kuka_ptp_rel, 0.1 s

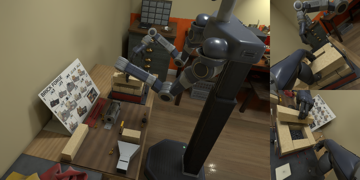R joints 66 35 -48 99 56 -93 -40, 461 -303 193, 0 0 -100, 76 65 0, 64, tips 15 7 124, 23 86 126, 6 86 126, -10 40 66, -21 39 60. L joints -37 38 33 79 30 -101 -73, 474 -60 186, 0 -21 -98, -1 98 -21, 44, tips 15 -17 124, 23 -76 125, 5 -76 125, -10 -43 56, -22 -42 51. Torso joints 668. Base. Camera 276 930 832, 12 -80 -59, -98 -20 8

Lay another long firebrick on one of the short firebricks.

R: GRIP(64.1)
L: PTP_REL {A1 0.01, A2 0.50, A3 -0.91, A4 -0.49, A5 -1.18, A6 -0.45, A7 0.37}
L: GRIP(29.1)
